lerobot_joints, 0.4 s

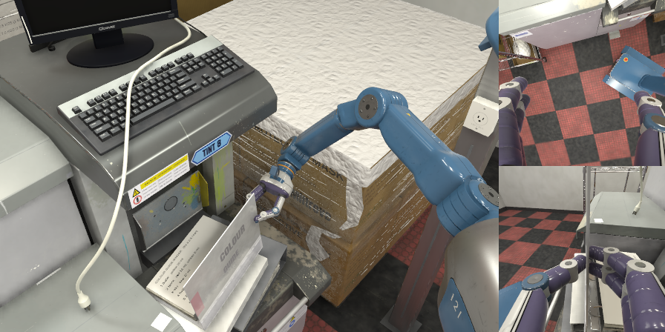R joints 119 70 71 37 -75 -53, 502 -459 945, 51 81 -29, 85 -53 4, 0, tips 0 -1 143, 12 14 146, -12 13 146. L joints 172 8 77 2 -84 26, 530 247 1358, 18 -17 -97, -87 -48 -7, 126, tips 0 75 145, 12 -74 147, -12 -74 147. Torso joints 764. Camera 540 389 1938, -1 -73 -69, -100 3 -1
{"right_j1.pos": 118.8, "right_j2.pos": 69.6, "right_j3.pos": 71.5, "right_j4.pos": 37.2, "right_j5.pos": -74.8, "right_j6.pos": -52.5, "right_grip.pos": 0, "right_thumb_x.pos": 0.0, "right_thumb_y.pos": -1.0, "right_thumb_z.pos": 143.0, "right_index_x.pos": 11.5, "right_index_y.pos": 14.3, "right_index_z.pos": 145.5, "right_middle_x.pos": -11.5, "right_middle_y.pos": 13.4, "right_middle_z.pos": 146.2, "left_j1.pos": 171.8, "left_j2.pos": 8.3, "left_j3.pos": 76.7, "left_j4.pos": 2.0, "left_j5.pos": -84.0, "left_j6.pos": 26.4, "left_grip.pos": 100, "left_thumb_x.pos": 0.0, "left_thumb_y.pos": 75.1, "left_thumb_z.pos": 145.5, "left_index_x.pos": 11.5, "left_index_y.pos": -74.1, "left_index_z.pos": 146.5, "left_middle_x.pos": -11.5, "left_middle_y.pos": -74.1, "left_middle_z.pos": 146.5, "t1.pos": 763.9}

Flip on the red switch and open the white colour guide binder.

{"right_j1.pos": 119.3, "right_j2.pos": 71.1, "right_j3.pos": 74.0, "right_j4.pos": 33.6, "right_j5.pos": -75.2, "right_j6.pos": -65.4, "right_grip.pos": 4, "right_thumb_x.pos": 0.0, "right_thumb_y.pos": -6.0, "right_thumb_z.pos": 143.4, "right_index_x.pos": 11.5, "right_index_y.pos": 18.8, "right_index_z.pos": 145.6, "right_middle_x.pos": -11.5, "right_middle_y.pos": 18.0, "right_middle_z.pos": 146.3, "left_j1.pos": 171.6, "left_j2.pos": 8.3, "left_j3.pos": 76.5, "left_j4.pos": 2.1, "left_j5.pos": -84.1, "left_j6.pos": 26.4, "left_grip.pos": 100, "left_thumb_x.pos": 0.0, "left_thumb_y.pos": 75.1, "left_thumb_z.pos": 145.5, "left_index_x.pos": 11.5, "left_index_y.pos": -74.1, "left_index_z.pos": 146.5, "left_middle_x.pos": -11.5, "left_middle_y.pos": -74.1, "left_middle_z.pos": 146.5, "t1.pos": 763.9}
